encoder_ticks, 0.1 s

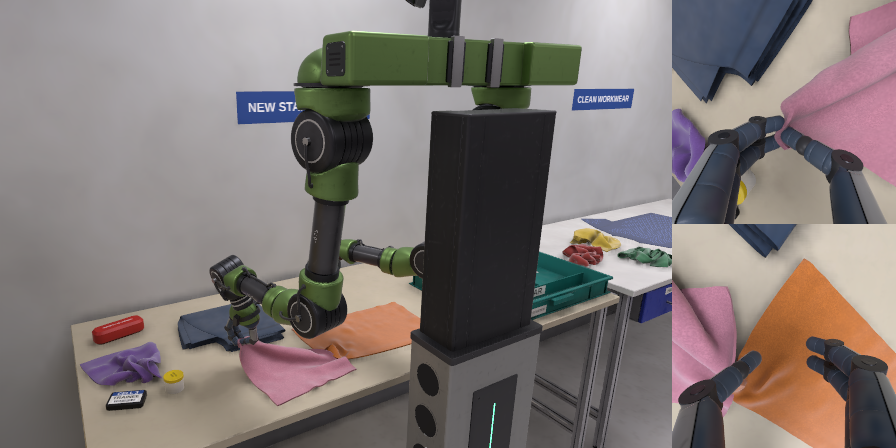R joints -23 15 74 33 -96 66, 512 11 87, 17 0 -98, 70 -70 13, 49, tips 0 -34 145, 12 32 147, -12 32 147. L joints 15 1 94 16 -111 14, 490 288 98, 39 0 -92, -80 -50 -34, 0, tips 0 5 140, 12 -8 144, -12 -8 144. Torso joints 788. Base. Camera -733 692 815, 83 -49 -28, -51 -86 0
1791,2222,2891,2419,952,2804,49,0,-34,145,12,32,147,-12,32,147,2222,2061,3116,2229,781,2212,0,0,5,140,12,-8,144,-12,-8,144,788,0,0,2048

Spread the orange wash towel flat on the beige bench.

1804,2209,2910,2418,940,2796,49,0,-34,146,12,32,147,-12,32,147,2204,2052,3127,2234,784,2230,0,0,-15,127,12,12,134,-12,13,133,788,3,8,2048
